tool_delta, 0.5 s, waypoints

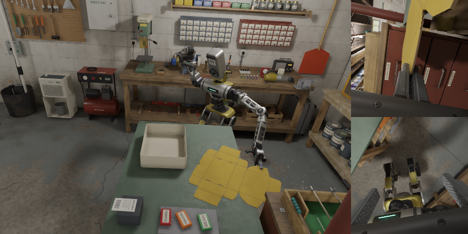R 144 698 1931, 0 100 0, -74 0 67, 110. L 622 1057 1184, -14 10 -98, 5 99 9, 4. Base. Camera 1926, 2 50 86, 100 -5 0

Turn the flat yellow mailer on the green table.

R500500500 L500500500500500500496 B500500500
